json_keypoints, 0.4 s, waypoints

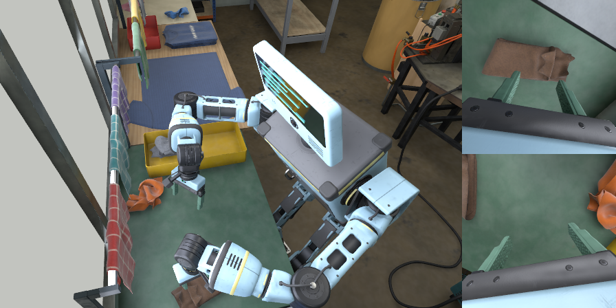R 490 -183 145, 17 7 -98, 40 -92 0, 100. L 598 71 102, 0 0 -100, 99 -13 0, 66. Base. Camera 714 411 1086, -38 -55 -75, -83 55 2
{"right": {"points": [469.8, -191.5, 262.7, 465.5, -127.8, 144.6, 513.8, -237.9, 144.7]}, "left": {"points": [598.0, 70.6, 221.6, 640.6, 64.9, 101.6, 555.5, 76.5, 101.6]}, "base": [0.0, 0.0, 0.000]}

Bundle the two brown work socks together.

{"right": {"points": [469.8, -191.2, 262.7, 465.6, -127.7, 144.6, 513.8, -237.7, 144.8]}, "left": {"points": [522.4, 70.3, 222.3, 564.1, 59.5, 102.3, 480.9, 81.2, 102.2]}, "base": [-0.1, 0.2, 0.000]}
